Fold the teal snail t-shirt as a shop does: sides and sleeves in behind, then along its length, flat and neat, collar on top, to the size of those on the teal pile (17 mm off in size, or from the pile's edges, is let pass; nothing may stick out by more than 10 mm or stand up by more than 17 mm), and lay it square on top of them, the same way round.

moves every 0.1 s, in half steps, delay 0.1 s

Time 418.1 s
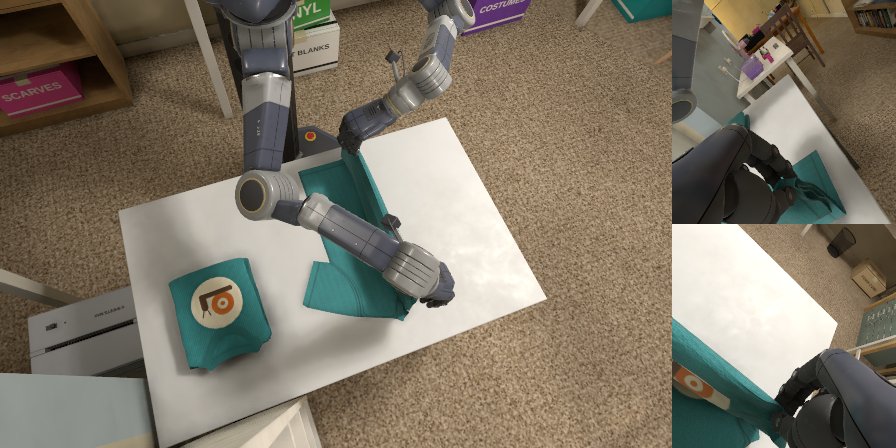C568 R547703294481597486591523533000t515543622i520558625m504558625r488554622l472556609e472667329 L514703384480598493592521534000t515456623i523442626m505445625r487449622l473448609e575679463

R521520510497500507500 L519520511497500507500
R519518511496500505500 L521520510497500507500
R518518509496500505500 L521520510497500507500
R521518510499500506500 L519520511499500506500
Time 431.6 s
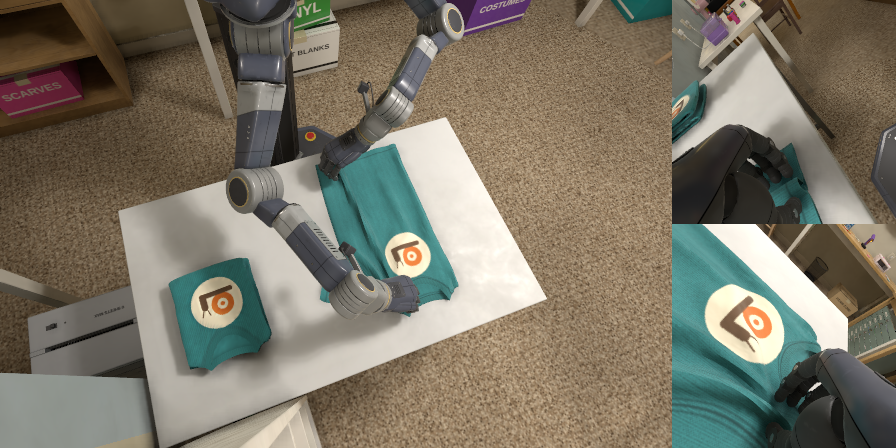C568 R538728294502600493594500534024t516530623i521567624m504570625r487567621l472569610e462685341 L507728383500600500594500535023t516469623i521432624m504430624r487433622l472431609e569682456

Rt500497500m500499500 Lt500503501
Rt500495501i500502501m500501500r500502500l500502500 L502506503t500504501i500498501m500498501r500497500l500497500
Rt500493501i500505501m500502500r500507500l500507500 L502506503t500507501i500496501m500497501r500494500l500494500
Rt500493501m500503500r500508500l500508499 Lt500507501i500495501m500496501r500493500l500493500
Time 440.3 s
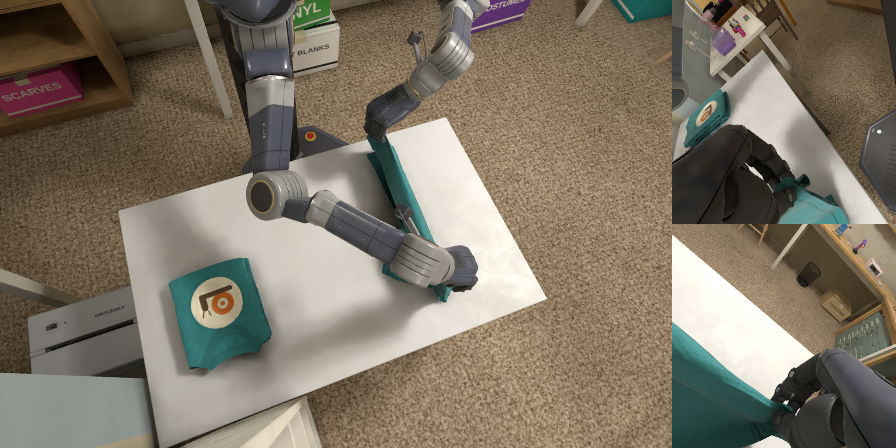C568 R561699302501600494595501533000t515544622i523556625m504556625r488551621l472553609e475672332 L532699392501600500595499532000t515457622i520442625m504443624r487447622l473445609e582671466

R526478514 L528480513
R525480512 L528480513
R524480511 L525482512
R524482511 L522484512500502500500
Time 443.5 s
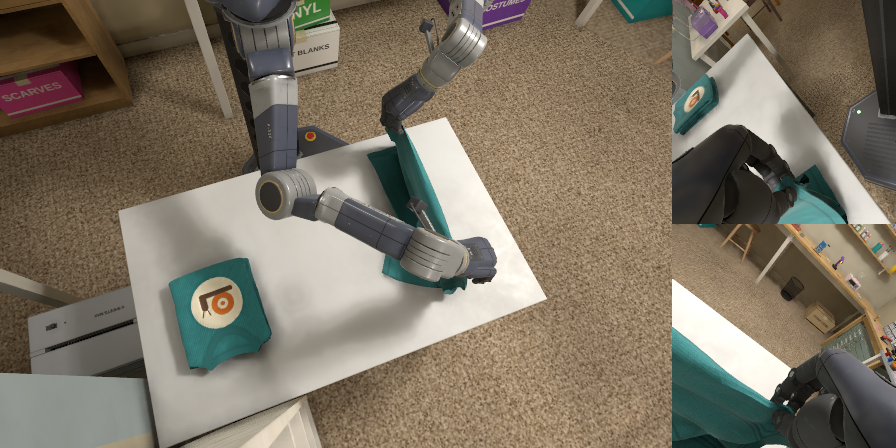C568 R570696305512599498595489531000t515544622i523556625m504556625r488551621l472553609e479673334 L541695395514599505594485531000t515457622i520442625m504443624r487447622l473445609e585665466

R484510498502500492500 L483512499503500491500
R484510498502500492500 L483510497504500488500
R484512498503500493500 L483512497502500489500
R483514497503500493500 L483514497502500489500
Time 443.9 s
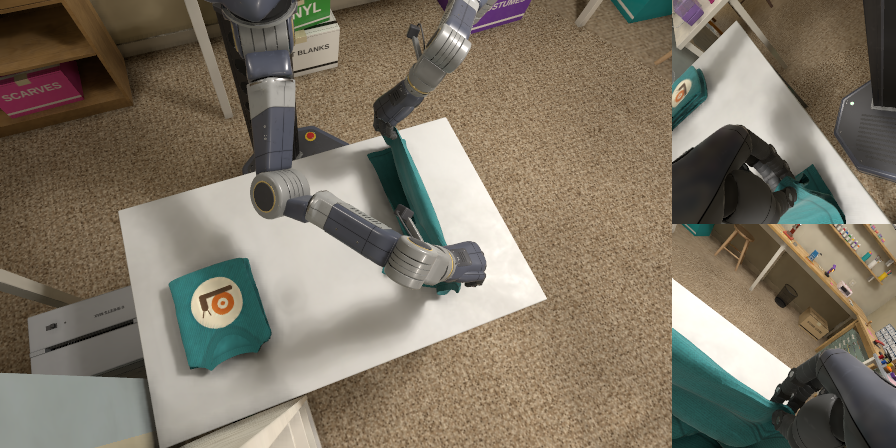C568 R567698305518598500594483530000t515544622i523556625m504556625r488551621l472553609e476677336 L538698394522597508593477530000t515457622i520442625m504443624r487447622l473445609e584663461

R483514497502500492500 L482514498504500488500e493488476
R482514498503500493500 L482514498504500488500e493486476
R482514498503500493500 L482514498504500488500e491490475
R483514497502500492500 L482516498504500488500e490492473
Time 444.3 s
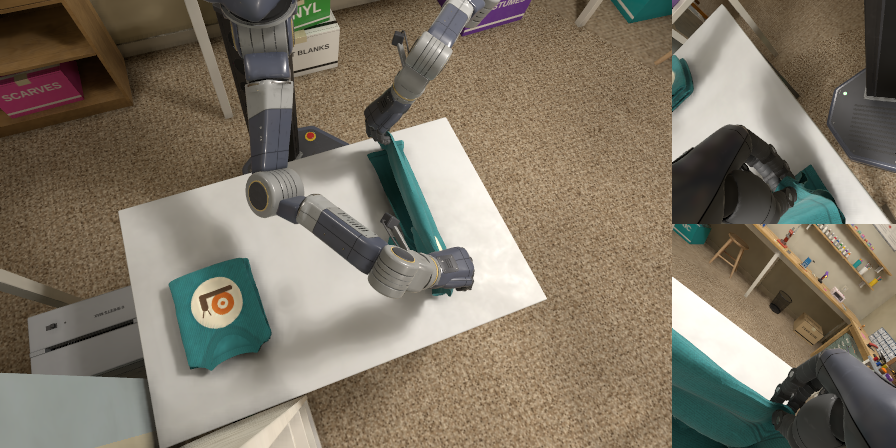C568 R563702303524597502593477530000t515544622i523556625m504556625r488551621l472553609e472681338 L534702393531595511590468529000t515457622i520442625m504443624r487447622l473445609e583661456

R483514497502500492500e486510507 L483516497504500488500
R482516498503500493500 L482516495504500488500
R481516496503500493500 L481516496502500489500
R481516496501500494500 L482516498503500491500
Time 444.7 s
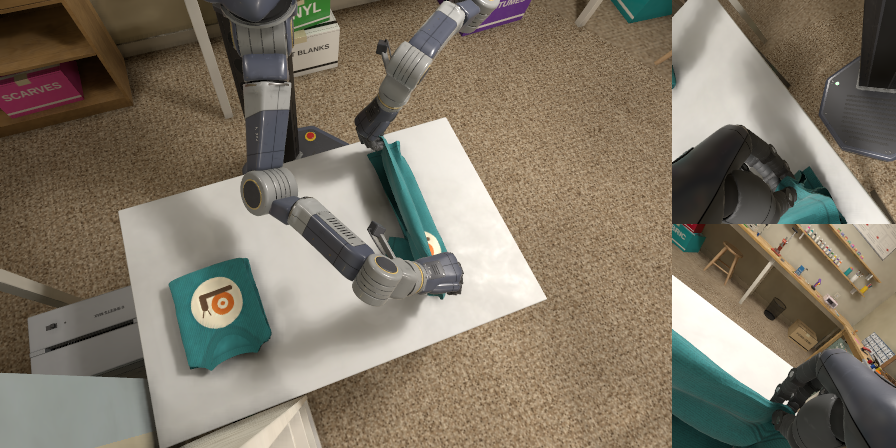C568 R560706302529596504591471529000t515545622i523556625m504556625r488551621l472553609e469684340 L531705392539591514586458528000t515457622i520442625m504443624r487447622l473445609e580659450

R483516497501500494500 L482516498503500491500
R483516497503500493500 L482518498502500489500
R481516496503500493500 L481518496502500489500
R481516496501500494500 L481518496503500491500
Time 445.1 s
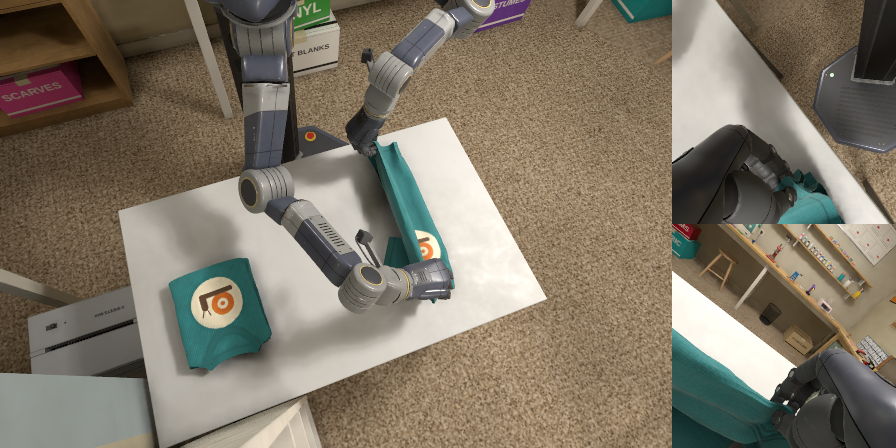C568 R556710301534594506590466529000t515545622i523556625m504556625r488551621l472553609e467687343 L527709390546587516583451527000t515457623i520442625m504443624r487447622l473445609e576659444

R482516498501500494500 L479518497503500491500
R482516498503500493500 L481518496503500491500
R481516496501500494500 L481518496502500492500
R481516496499500496500 L481518496501500494500
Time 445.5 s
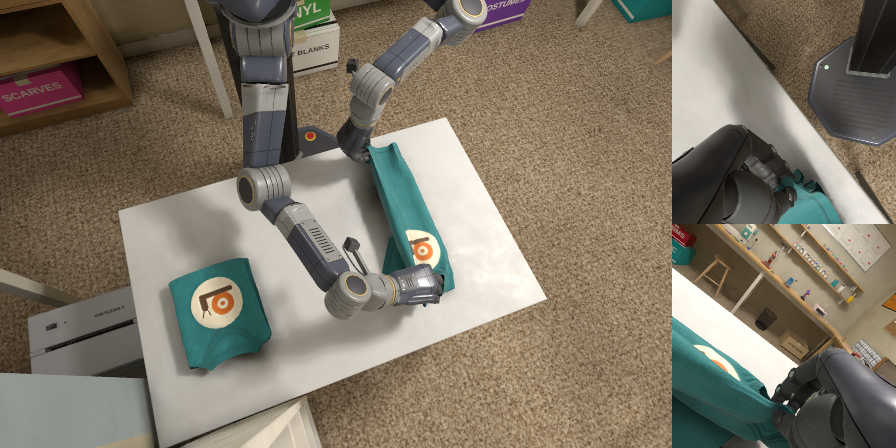C568 R552714299538592507588461528000t515545622i523556625m504556625r488551621l472553609e465689345 L523713389553583519579444525000t515457623i520442625m504443624r487447622l473445609e571659439

R481516496501500497500 L479518497501500497500
R481516496 L478518495
R481514496 L478516495
R481514496 L478516495
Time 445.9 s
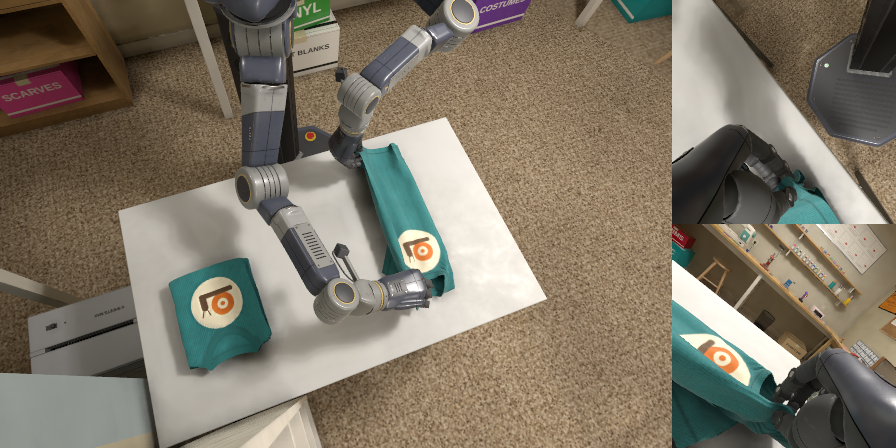C568 R548718298540591507587460528000t515545622i523556625m504556625r488551621l472553609e464690346 L518718387554582520578442525000t515457623i520442625m504443624r487447622l473445609e567660435

R481514496 L479516494499500503500
R481512496 L479514494
R481512496 L481512496498500501500
R481510496 L482510498497500502500
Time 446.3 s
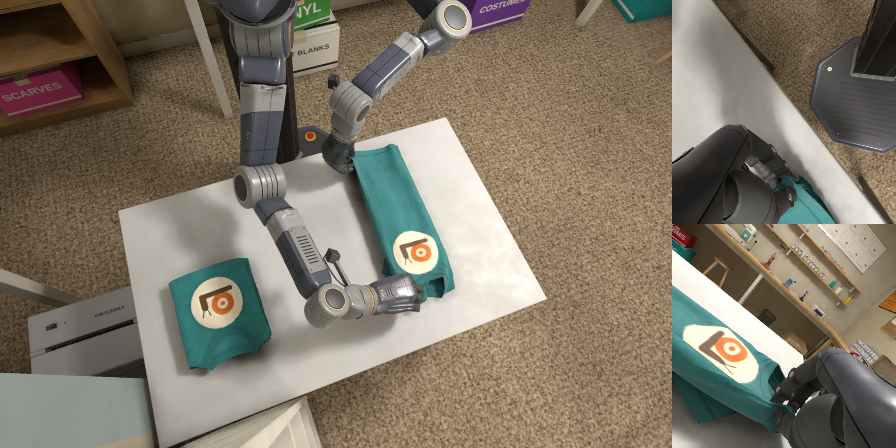C568 R544721296540591507587460528000t515545622i523556625m504556625r488551621l472553609e463691347 L514721386553582520578443525000t515457623i520442625m504443624r487447622l473445609e563662433

R481508496 L482510498498500504500
R482508498 L483510497498500504500
R483508497 L484508498498500504500e494500494
R485506496 L484506498499500506500
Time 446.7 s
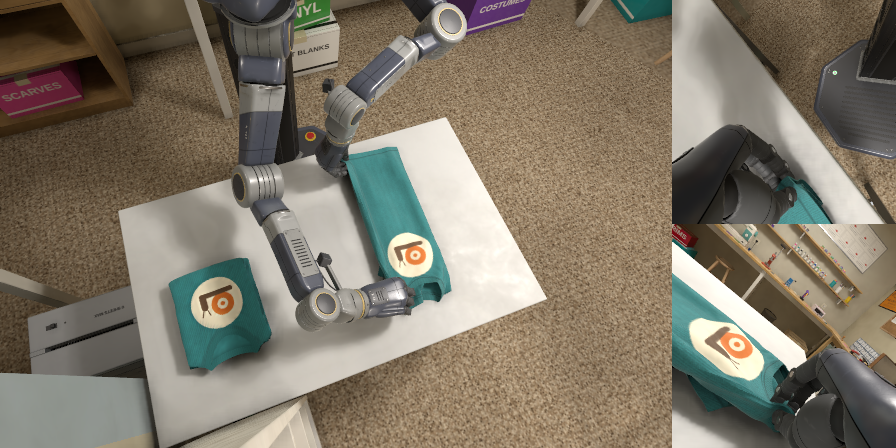C568 R540724295540591507587460528000t515545622i523556625m504556625r488551621l472553609e462691347 L510724384551584518580446526000t515457623i520442625m504443624r487447622l473445609e561664432

R485504496 L486504497499500506500
R486504497499500503500 L489504498499500506500
R487502499 L490504499496500505500
R487502499 L490504499496500505500
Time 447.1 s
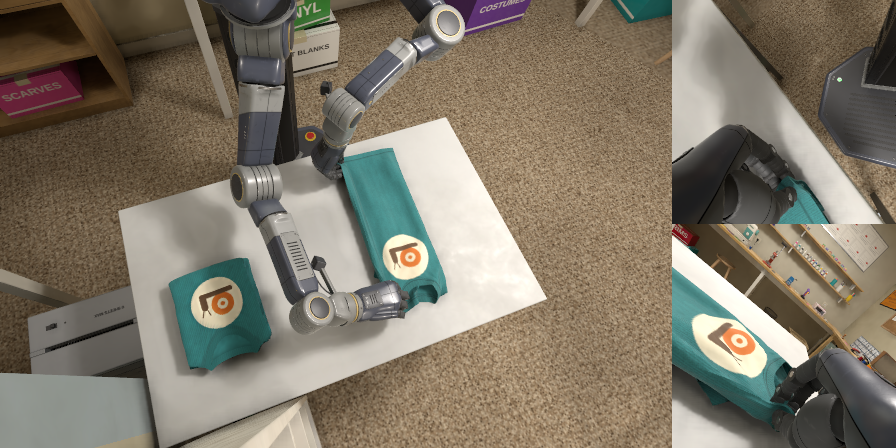C568 R537725293539592507588461528000t515545622i523556625m504556625r488551621l472553609e461691347 L507725383548586518582449526000t515457622i520442625m504443624r487447622l473445609e560664432

R487502499 L491502501
R490502499 L493502500499500503500
R493500500 L493502500498500504500
R496498501498500501500
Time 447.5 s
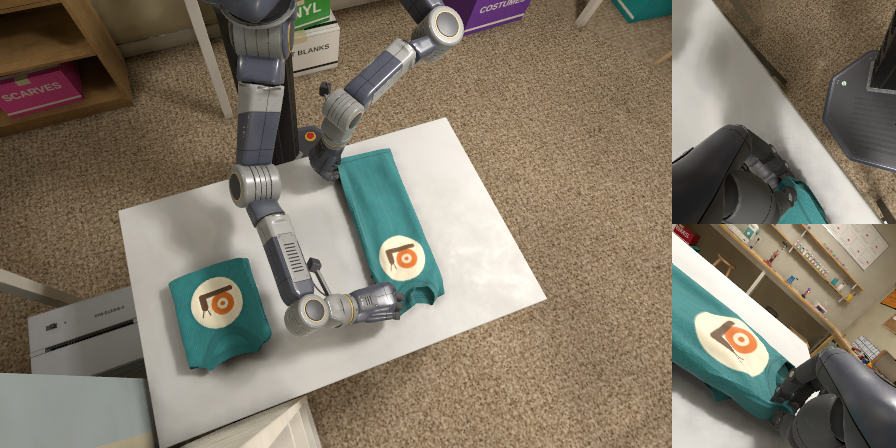C568 R534726293539592508588461528000t515545622i523556625m504556625r488551621l472553609e460691347 L505726383545588516583452527000t515457622i520442625m504443624r487447622l473445609e559665432

hold
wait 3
Rt503515493i497489496m501495498r500503500l500503500 Lt502484493i501512496m501504499r500497500l500498500
Rt501499500i498498499m500501500r500507500l500506500 Lt501499499i501503499m500499500r500494500l500494500
Rt500489502i498504500m500504500r500508500l501507500 Lt500510502i501498501m500496501r500492500
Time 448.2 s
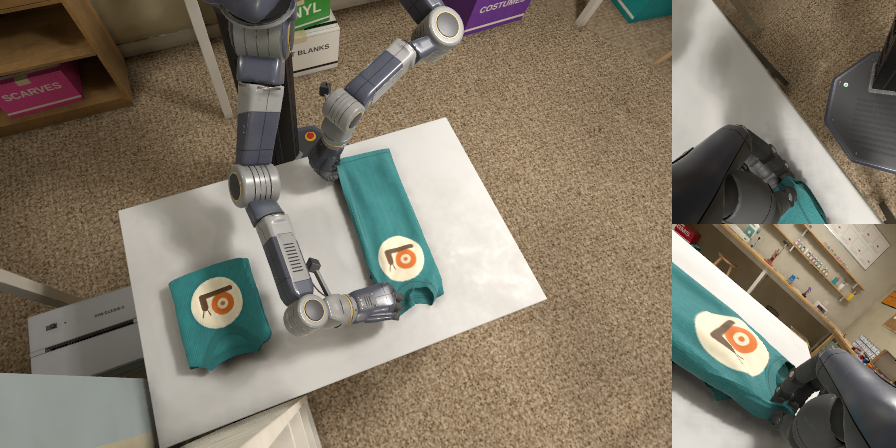C568 R534726293538592507588461528000t515544622i523556625m504556625r488552621l472553609e460691347 L505726383545588516584453527000t515457623i520442625m504443624r487447622l473445609e560666432

Rt500488502i499505500m500505500r500507500l500507500 Lt499511502i500497501l500494500
Rt500488502l500505500 Lt499511502m500497501
Rt500495501 Lt500504501i500498500m500499500
Rt500499500i500500501r500501500
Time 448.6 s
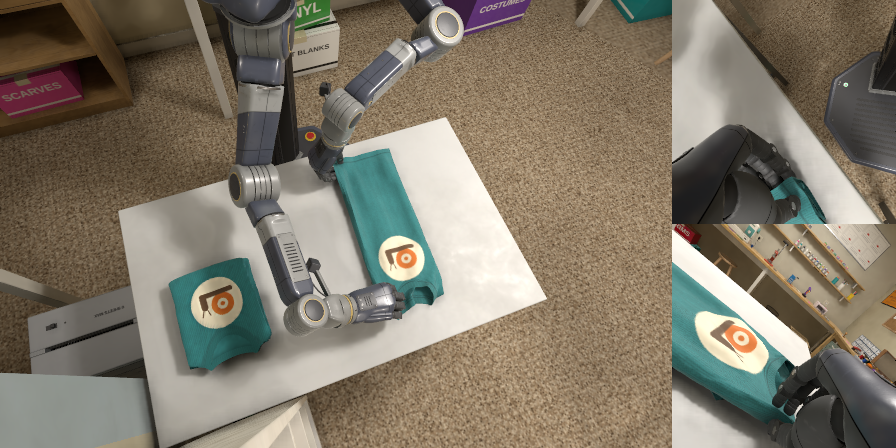C568 R534726292538592507588461528013t515533624i521561625m504561625r488560621l472562609e460691347 L505726383545588516584453527012t515467624i521440626m504439625r487439622l473438609e560666432

Rt501500500i500501501m500501501r500502500l500503500 Lt500501500i500498500m500498500r500498500l500498500
Ri500501500r500502500 L497498502
R497496502t500497500i500503499m500503500r500504500l500504500 L496496501t500503500i500497500m500497500r500496500l500496500
R494494502 L496496501
R494492502t500496500i500504500m500504500r500504500l500503500 L496494501t500503500i500497500m500497500r500496500l500496500
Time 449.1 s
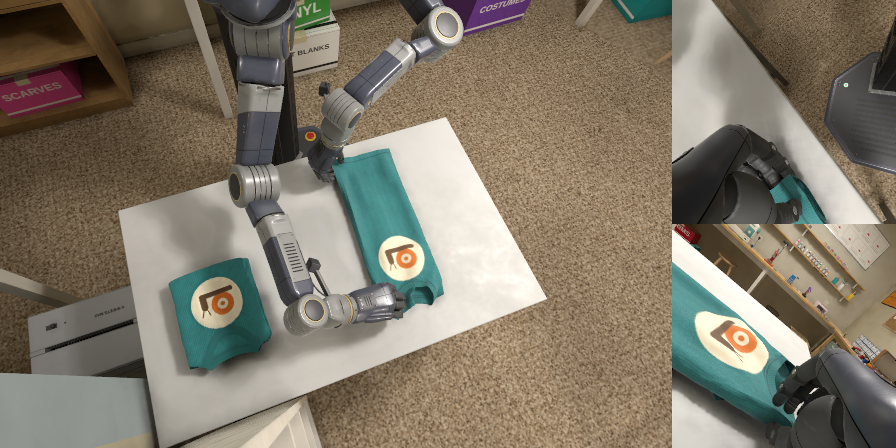C568 R534726293538592507588461528017t515531625i521563625m504563626r487563621l472566609e460691347 L505726382545588516584453527018t515470625i521437626m504437625r487437622l473435609e559665432

R496492501 L496492501m500497500
R496490501t500497500i500504500m500504500r500503500l500503500 L494492502t500503500i500497500m500497500r500497500l500497500
R496490501 L494492502i500497500m500497500
R496488501t500496500i500504500m500504500r500504500l500504500e493490493 L496490501t500503500i500497500m500497500r500497500l500497500
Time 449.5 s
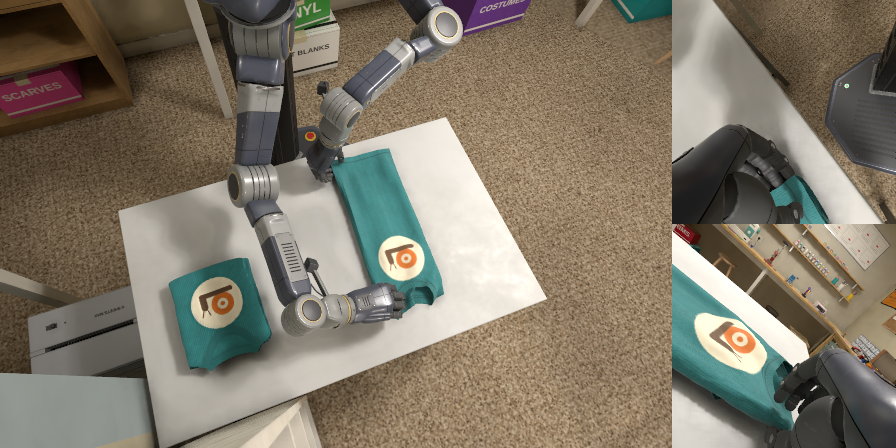C568 R533725292538592507588461528025t515527625i521567625m504567625r487567621l472569609e460690347 L504725382545588516584453527024t515473625i521434626m504434625r487433622l473431609e559665431

R497486502r500503500 L497486502499500503500t500503500i500497500m500497500r500497500l500497500
R498484504499500503500t500496500i500503500m500503500r500504500l500504500 L498484501499500506500t500504500i500497500m500497500l500497500
R498482504499500506500m500502500 L498482501499500506500t500504500i500497500m500497500r500497500l500497500
R497478502497500507500t500496500i500504500m500504500r500504500l500504500 L498480501497500507500i500497500m500497500l500497500
